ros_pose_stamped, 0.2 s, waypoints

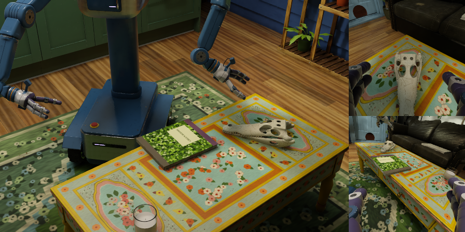R 621 -112 216, 2 96 -28, 96 5 26, 126, tips 0 -75 146, 12 74 147, -12 74 147. L 376 651 239, 3 83 -55, 100 -6 -3, 115, tips 0 67 145, 12 -66 147, -12 -66 147. Camera 1998 588 1181, -82 -12 -56, -15 99 1
right_pose: {position: {x: 0.6206, y: -0.1116, z: 0.2158}, orientation: {x: -0.490, y: -0.633, z: -0.483, w: 0.356}}
right_gripper: {position: 0.1261}
right_thumb: {thumb_x: 0.0000, thumb_y: -0.0749, thumb_z: 0.1456}
right_index: {index_x: 0.0115, index_y: 0.0737, index_z: 0.1467}
right_middle: {middle_x: -0.0115, middle_y: 0.0737, middle_z: 0.1467}
left_pose: {position: {x: 0.3761, y: 0.6505, z: 0.2391}, orientation: {x: -0.646, y: -0.599, z: -0.334, w: 0.336}}
left_gripper: {position: 0.1155}
left_thumb: {thumb_x: 0.0000, thumb_y: 0.0668, thumb_z: 0.1455}
left_index: {index_x: 0.0115, index_y: -0.0659, index_z: 0.1466}
left_middle: {middle_x: -0.0115, middle_y: -0.0656, middle_z: 0.1468}

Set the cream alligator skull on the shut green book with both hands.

right_pose: {position: {x: 0.6209, y: -0.1116, z: 0.2058}, orientation: {x: -0.491, y: -0.633, z: -0.480, w: 0.357}}
right_index: {index_x: 0.0115, index_y: 0.0736, index_z: 0.1468}
right_middle: {middle_x: -0.0115, middle_y: 0.0736, middle_z: 0.1468}
left_pose: {position: {x: 0.3765, y: 0.6505, z: 0.2291}, orientation: {x: -0.646, y: -0.599, z: -0.334, w: 0.336}}
left_gripper: {position: 0.1163}
left_thumb: {thumb_x: 0.0000, thumb_y: 0.0676, thumb_z: 0.1455}
left_index: {index_x: 0.0115, index_y: -0.0662, index_z: 0.1466}
left_middle: {middle_x: -0.0115, middle_y: -0.0650, middle_z: 0.1462}
